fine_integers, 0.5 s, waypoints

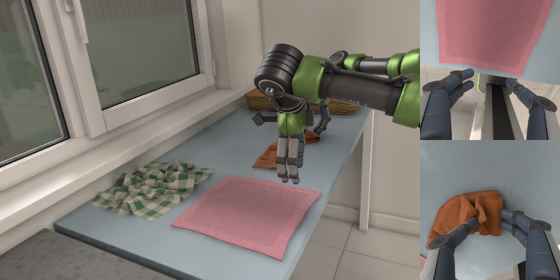R 456 -316 815, 15 14 -98, -71 -67 -21, 38, tips 0 -28 145, 12 27 146, -12 27 146. L 352 149 897, 0 0 -100, 8 -100 0, 56, tips 0 37 146, 12 -36 146, -12 -36 147. Base. Camera 126 782 1231, 53 -77 -35, -84 -53 -12
45613,-31641,81544,-27021,11720,-1257,3826,0,-2828,14542,1152,2724,14629,-1152,2690,14618,35191,14878,89709,-31357,-1187,54,5560,0,3680,14553,1151,-3574,14648,-1151,-3607,14664,0,0,0

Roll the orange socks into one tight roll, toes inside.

45606,-31612,80025,-27023,11724,-1302,3649,0,-2605,14556,1151,2515,14710,-1151,2525,14709,35130,14932,89719,-31359,-1188,39,5609,0,3654,14558,1151,-3572,14652,-1152,-3606,14666,30,-30,0
